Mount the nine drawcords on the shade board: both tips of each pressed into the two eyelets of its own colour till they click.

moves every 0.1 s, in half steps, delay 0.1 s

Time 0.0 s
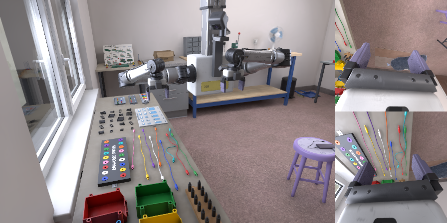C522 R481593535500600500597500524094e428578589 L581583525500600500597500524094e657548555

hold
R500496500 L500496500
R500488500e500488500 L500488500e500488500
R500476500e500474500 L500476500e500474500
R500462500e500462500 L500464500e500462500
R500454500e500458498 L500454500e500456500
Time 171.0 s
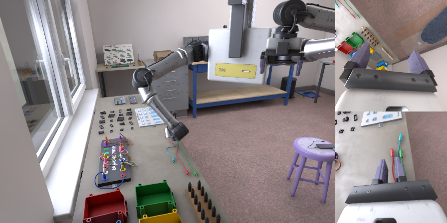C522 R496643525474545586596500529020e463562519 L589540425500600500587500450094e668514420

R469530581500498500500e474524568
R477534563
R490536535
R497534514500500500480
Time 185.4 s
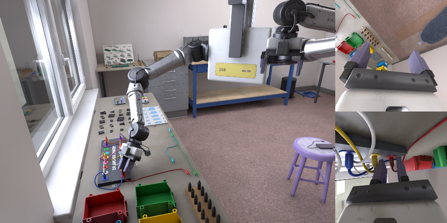C522 R443647445463578450580500441026e456565535 L589539425500600500587500450094e668514420

R520454529e477470536
R527436541e471456545
R531434544499502498500
R522454530490508490500
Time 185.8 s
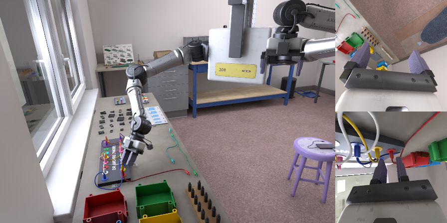C522 R446639450463578450580500441026e452560541 L589540425500600500587500450094e668514420

R509482512482514479500
R500498500478518472500
R500500500478518470500
R500500500479516468500
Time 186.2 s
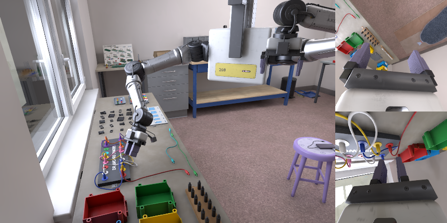C522 R449633454468577445574484435026e450558549 L589540425500600500587500450094e668514420

R500500500481516469500
R500500500481516467500
R500500498481514467500
R500502500481514465500e498500516
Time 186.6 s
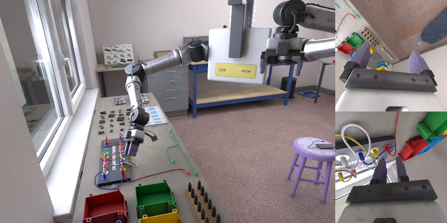C522 R449633454478575437560459431026e450561555 L589540425500600500587500450094e668514420

R500500502483512465500
R500500500486512464500
R500500500486512464500
R500500500488512464500
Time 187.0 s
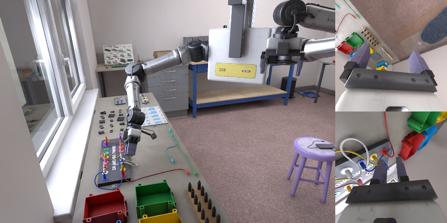C522 R449633454490571430540439432026e449561557 L589540425500600500587500450094e668514420

R502500500488510462500
R506500501491508461500
R514500501491508461500
R524500503492510461500
